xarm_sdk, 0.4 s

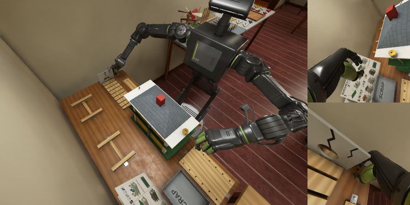R 362 -645 20, 1 0 -100, -10 -99 0, 23, tips 15 27 124, 23 65 125, 7 65 125, -10 41 57, -22 41 52. L 567 288 411, 30 -5 -95, -58 78 -22, 21, tips 15 -29 124, 24 -64 126, 7 -65 125, -10 -41 66, -22 -39 60. Base. Camera 833 248 939, -43 -38 -82, -69 72 4
right.set_servo_cartesian([361.9, -644.8, 20.2, -179.9, -0.7, -6.0])
right.set_gripper_position(201)
right.move_thumb(15.2, 27.3, 124.3)
right.move_index(23.3, 65.1, 125.3)
right.move_middle(6.6, 65.0, 125.1)
right.move_ring(-9.7, 40.7, 57.1)
right.move_little(-21.6, 40.9, 52.1)
left.set_servo_cartesian([566.7, 288.0, 410.6, -166.7, 12.0, -140.4])
left.set_gripper_position(183)
left.move_thumb(15.0, -28.9, 124.0)
left.move_index(23.7, -64.4, 125.6)
left.move_middle(6.7, -64.8, 125.3)
left.move_ring(-10.1, -40.5, 66.1)
left.move_little(-21.6, -38.7, 59.8)
base.move(0.0, 0.0, 0.0)

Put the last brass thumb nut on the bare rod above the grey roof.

right.set_servo_cartesian([362.6, -587.4, 59.6, -179.4, -0.3, -4.2])
right.set_gripper_position(66)
right.move_thumb(16.1, 39.3, 121.3)
right.move_index(23.3, 59.1, 123.3)
right.move_middle(5.6, 60.0, 123.1)
right.move_ring(-10.7, 43.3, 55.6)
right.move_little(-21.2, 41.0, 52.0)
left.set_servo_cartesian([566.6, 288.0, 410.7, -166.7, 12.0, -140.4])
left.set_gripper_position(184)
left.move_thumb(15.0, -28.1, 124.1)
left.move_index(23.7, -65.2, 125.6)
left.move_ring(-10.2, -40.7, 65.9)
left.move_little(-21.1, -38.8, 59.3)
